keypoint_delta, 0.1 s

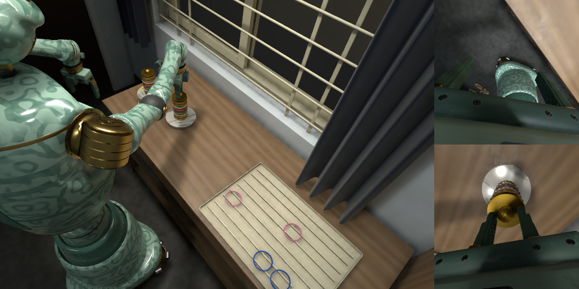R -133 809 937, 0 100 0, 12 0 99, 38. L -549 814 925, 0 100 1, 97 0 -26, 110. Base. Camera 980, 4 78 62, 100 -5 0

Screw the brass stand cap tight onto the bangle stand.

R500500501502499499498499499 L500500500 B500500500
